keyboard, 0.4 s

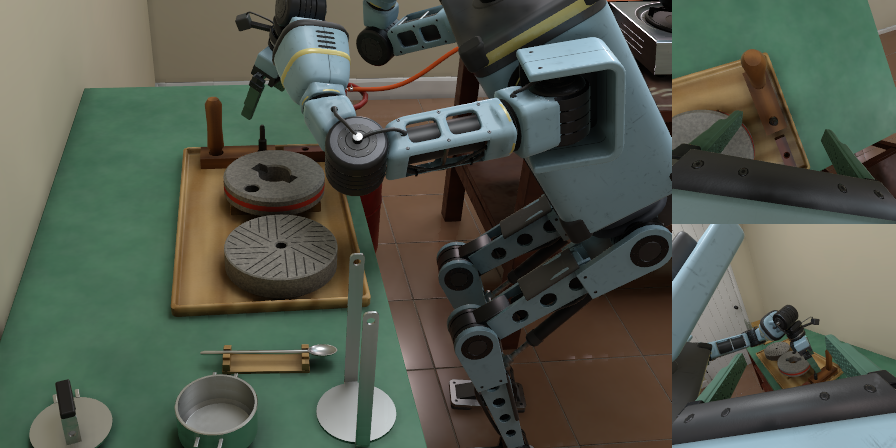R 68 432 1602, -41 7 -91, -91 -5 41, 110. L -115 654 1407, -33 91 24, 45 -7 89, 110. Camera 795, 2 55 83, 100 -3 0

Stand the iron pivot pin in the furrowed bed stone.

L> a5 f6 s1 k4 q2 j1
